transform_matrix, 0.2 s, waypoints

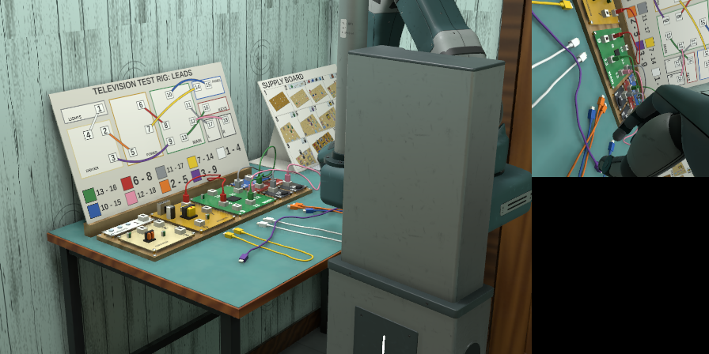R 252 447 118, 49 10 -87, -20 98 0, 13, tips 15 27 124, 15 66 126, 6 43 74. Base. Camera -1112 -671 698, 67 67 -31, 71 -70 0
matrix: -0.848 -0.203 0.490 0.252 -0.176 0.979 0.102 0.447 -0.500 0.001 -0.866 0.118; gripper: 0.013; thumb: 0.015 0.027 0.124; index: 0.015 0.066 0.126; middle: 0.006 0.043 0.074
base: 0.000 0.000 0.000

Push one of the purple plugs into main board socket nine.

matrix: -0.867 -0.212 0.451 0.225 -0.186 0.977 0.101 0.448 -0.462 0.003 -0.887 0.113; gripper: 0.012; thumb: 0.015 0.028 0.124
